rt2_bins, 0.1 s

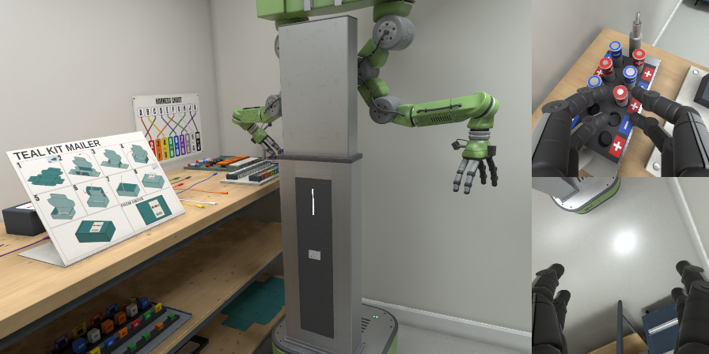R 40 -478 37, 0 0 -100, 89 -46 0, 126, tips 18 -74 147, 18 74 147, -18 74 147, -18 -74 147. L 318 447 69, 43 -52 -74, -82 -56 -8, 24, tips 18 20 146, 18 -20 146, -18 -20 147, -18 20 146. Base. Camera -1335 -569 370, 82 54 -22, 54 -84 -5

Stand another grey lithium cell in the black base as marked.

0 128 128 128 128 128 128 0 128 128 128 128 128 128 128 128 128 128 128 128 128 130 139 128 128 128 207 128 128 128 128 128 128 128 129 128 128 128 128 128 128 128
